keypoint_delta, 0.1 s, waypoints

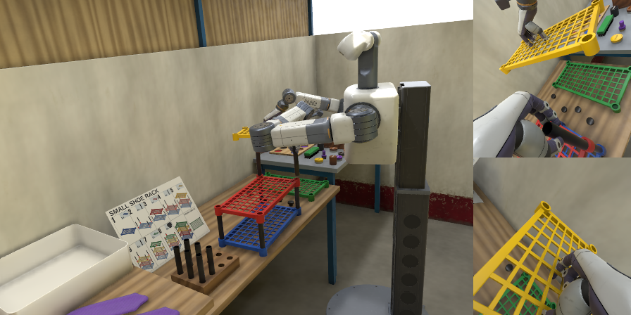R 146 497 1982, 0 100 -1, -95 0 31, 33, tips 14 12 124, 16 75 125, 6 45 63, -10 43 56, -22 42 51. L 227 506 1664, 0 100 0, 43 0 -90, 14, tips 15 -31 124, 24 -61 125, 6 -59 125, -10 -42 56, -22 -41 51. Base. Camera 848, -3 30 95, 100 10 0

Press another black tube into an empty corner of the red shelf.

R500499499486501506515500496t501517498i501485497m500500500r500500500l501499500 L500500499494499513506499488t501485495i499508497m500507497r500501501l501501501 B500500500
